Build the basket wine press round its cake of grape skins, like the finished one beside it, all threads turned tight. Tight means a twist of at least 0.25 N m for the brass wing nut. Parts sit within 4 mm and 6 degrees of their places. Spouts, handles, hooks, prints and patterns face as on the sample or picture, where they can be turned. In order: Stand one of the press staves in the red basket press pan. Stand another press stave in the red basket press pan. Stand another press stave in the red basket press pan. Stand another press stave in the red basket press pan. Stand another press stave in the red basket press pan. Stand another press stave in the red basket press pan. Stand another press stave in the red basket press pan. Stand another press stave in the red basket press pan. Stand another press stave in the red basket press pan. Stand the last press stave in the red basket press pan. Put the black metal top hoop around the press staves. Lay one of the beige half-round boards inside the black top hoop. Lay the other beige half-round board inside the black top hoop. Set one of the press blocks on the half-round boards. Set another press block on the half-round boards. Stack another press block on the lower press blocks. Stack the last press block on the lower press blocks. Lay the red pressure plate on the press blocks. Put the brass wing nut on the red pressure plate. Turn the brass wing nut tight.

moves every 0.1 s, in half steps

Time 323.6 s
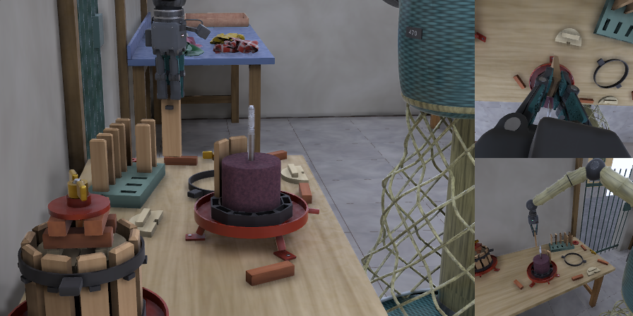C516 R468565622499600501521500598013e521452715

R601462444498502499500
R598468447498504499500
R592482450
R583496455e535486468
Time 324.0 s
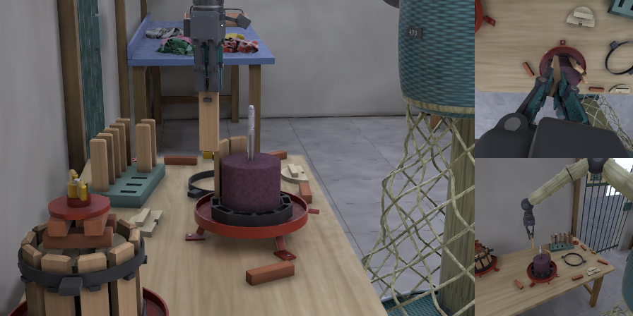C516 R489559610499600500523500597013e531443707

R572514463501502498500e526498470
R559530468e519506469
R550552474e511516466
R539568479500502500500e507526466
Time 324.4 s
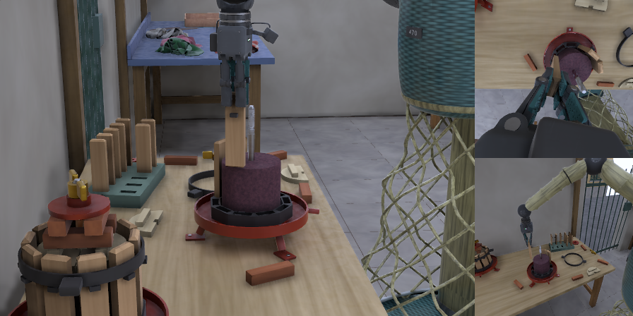C516 R501568604500600501524499597013e536444700

R525584486e500538466
R513588492e495544469
R508574496e492538477
R504550498
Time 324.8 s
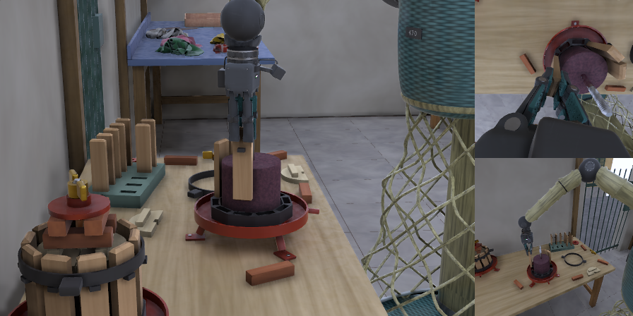C516 R504585602500600501525499597013e535453693

R502524501
hold
hold
hold
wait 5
